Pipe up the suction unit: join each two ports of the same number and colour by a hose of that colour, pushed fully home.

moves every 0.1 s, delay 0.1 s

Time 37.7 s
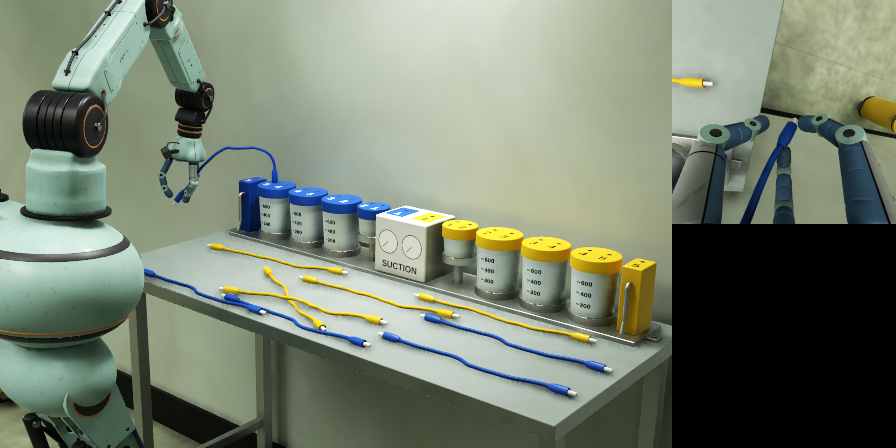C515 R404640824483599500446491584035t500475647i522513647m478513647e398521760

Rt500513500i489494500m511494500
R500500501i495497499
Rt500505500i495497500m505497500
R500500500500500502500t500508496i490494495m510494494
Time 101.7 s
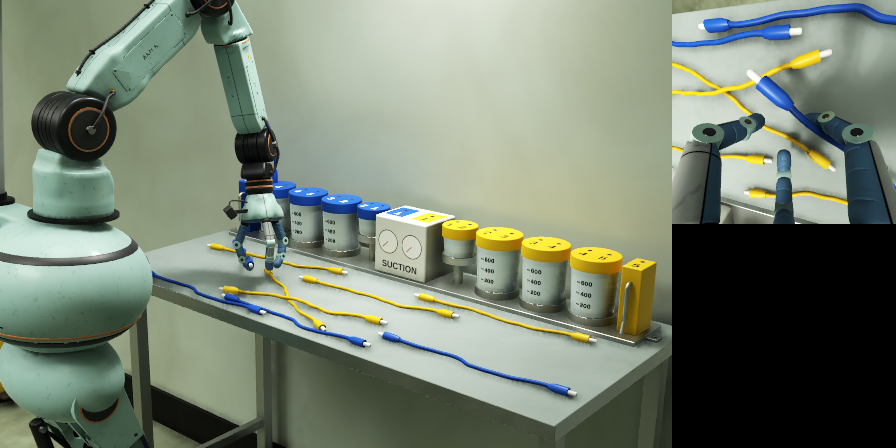C515 R463654733506598481470520593051t500467647i529517646m471517646e434511725

R506486504513500505500
R511489510509500504500
R516493515505500502500
R515497515
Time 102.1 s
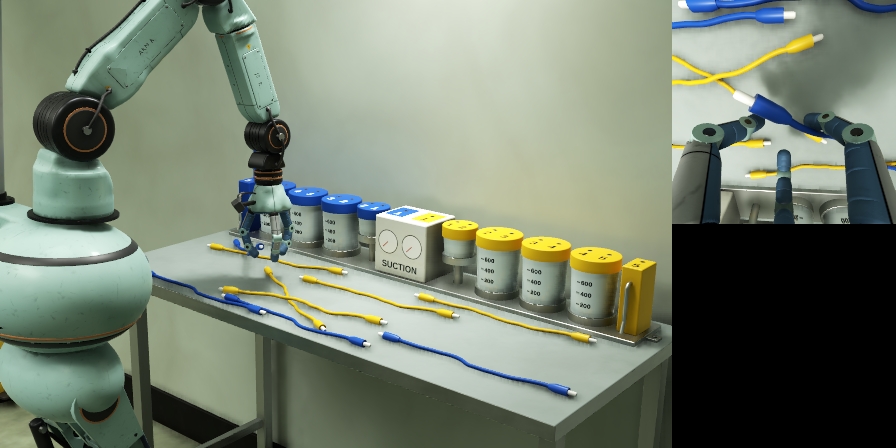C515 R468649737501600496470505595051t500467647i529517646m471517646e435508719

R510499510
R505500505
hold
R500500500
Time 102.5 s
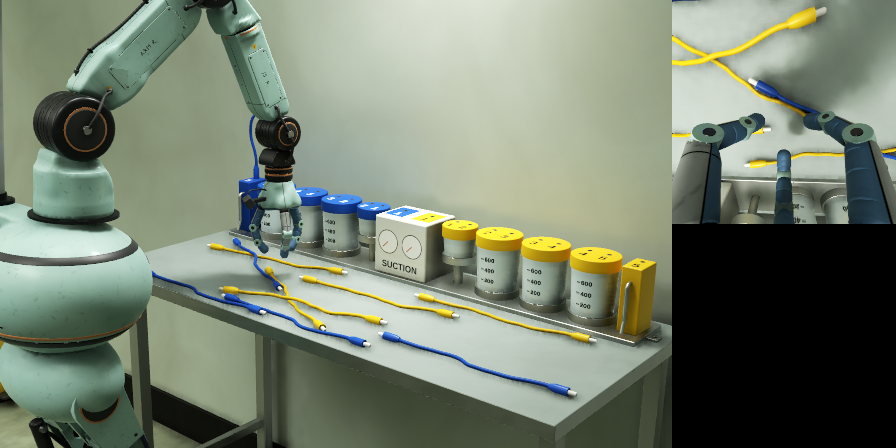C515 R471649740501600496470504595051t500467647i529517646m471517646e436509720

hold
R499500500t500506500i495498500m505497500
R497500499496500499500t500511500i490494500m510494500
R495500497491500497500t500505500i495497500m504498500
R492501496487500496500t500511496i487492495m514492495
R491501496485500495500t500503500i497498500m503498500
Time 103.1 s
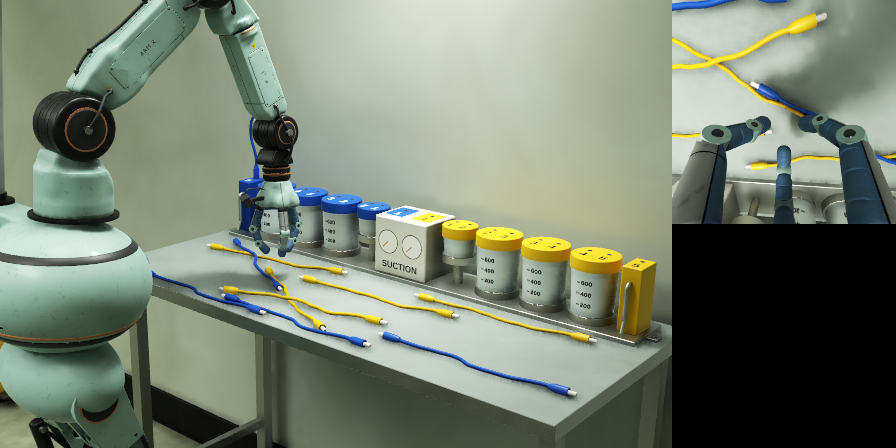C515 R469649739504599487470513595035t500475647i522513646m478513646e434510724

R492501496484500494500t500512496i486492494m514492494
R492501496484500494500t500523488i473485482m527484481
R491501495483500494500t500504499i495497499m505497499
R491501495483500494500t500489505i511507507m488507507
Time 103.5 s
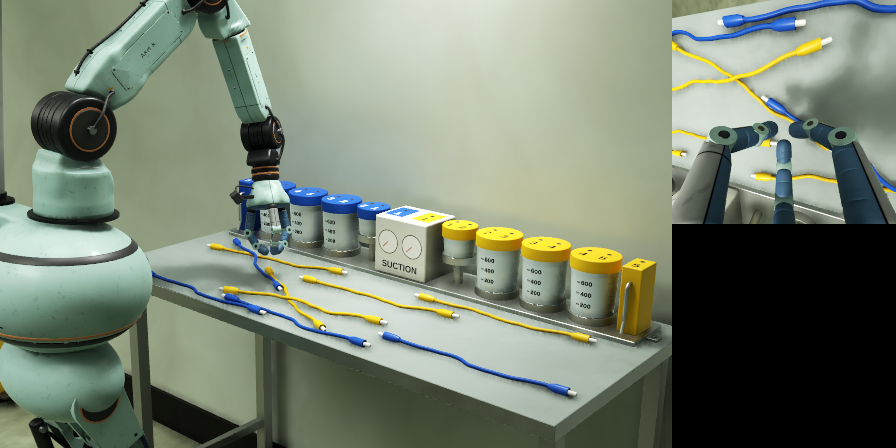C515 R465649736512593464472538588000t500491640i506503638m494502638e430514732

R492502495483500495500t500487506
R492502495483500495500
R491502495484500495500
R491502496484499495500
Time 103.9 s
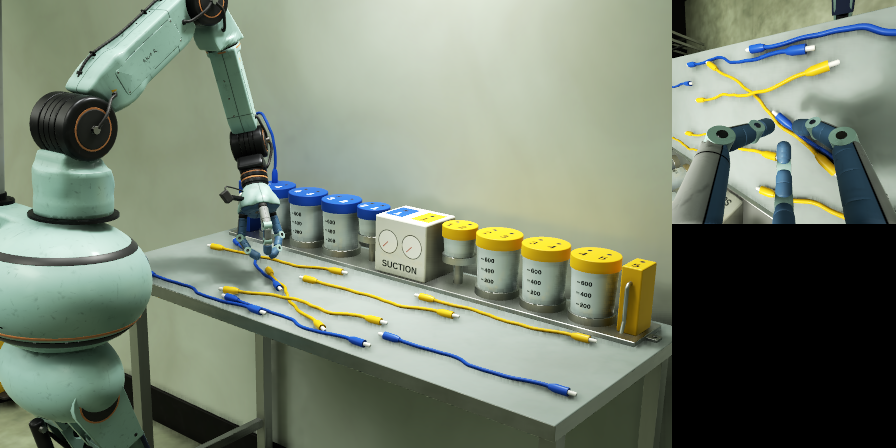C515 R462649733518580442476561576026t500478646i518511647m482510647e428521742

R493501497487499495500i501500500
R495501497491500497500
R498501498495500499500
hold
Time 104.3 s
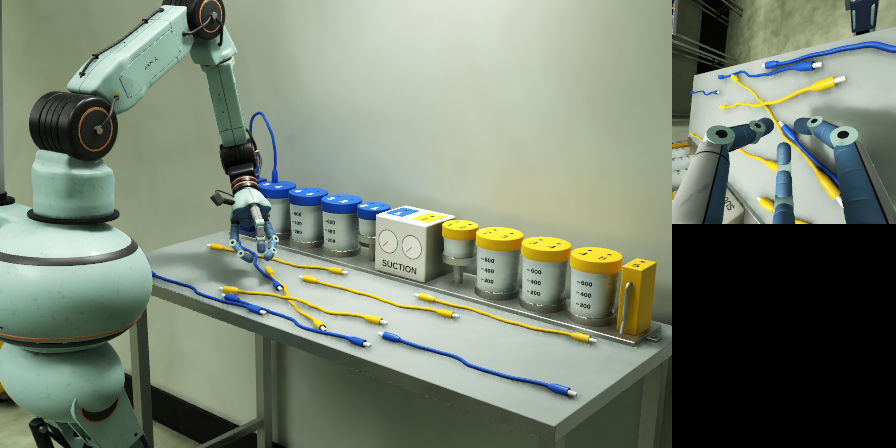C515 R459650732523568430479574564028t500478647i519511647m481511647e427527747

hold
R499500500
hold
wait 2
R506504498
